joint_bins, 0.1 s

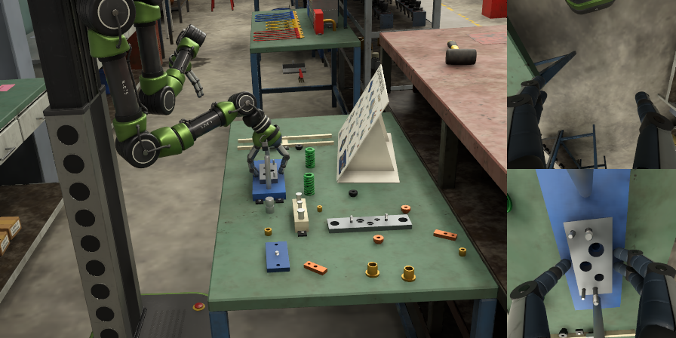R joints -33 -2 106 -21 -70 -146, 457 -15 43, -1 1 -100, -100 -2 1, 62, tips 0 -39 145, 12 40 146, -12 40 147. L joints 70 -6 128 -46 -113 -108, 119 545 147, -1 5 -100, -95 30 2, 126, tips 0 75 145, 12 -74 147, -12 -74 147. Torso joints 706. Base. Camera 507 -1707 822, -5 91 -41, 100 3 -6

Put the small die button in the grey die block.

128 128 128 128 128 128 133 128 128 128 128 128 128 128 128 128 128 128 128 128 128 128 255 128 128 128 128 128 128 128 128 128 128 128 128 128
